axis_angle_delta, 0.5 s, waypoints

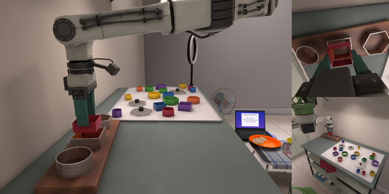R 806 412 101, 0 0 -100, 29 -96 0, 61. Base. Camera 487 877 289, 29 -93 -25, -96 -29 -3

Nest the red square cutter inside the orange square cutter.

position: 0.0 -0.1 -2.2; rotation: -0.03 0.03 1.00 0.5; gripper: 5.5
base: 0.0 0.0 0.0
